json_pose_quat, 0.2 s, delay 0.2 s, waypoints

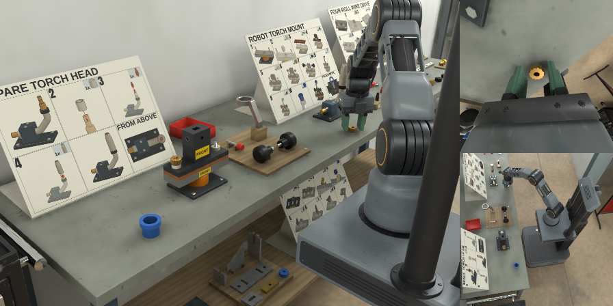R 398 -394 23, 1 -1 -100, -67 -74 0, 39. Base. Camera -273 878 616, 61 -65 -45, -73 -69 1
{"arm": {"position": [0.398, -0.394, 0.023], "rotation": [0.001, 0.932, -0.361, 0.004], "gripper": 0.039}, "base": [0.000, 0.000, 0.000]}

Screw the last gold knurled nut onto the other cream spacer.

{"arm": {"position": [0.398, -0.394, 0.022], "rotation": [0.001, 0.935, -0.355, 0.003], "gripper": 0.000}, "base": [0.000, 0.000, -0.001]}
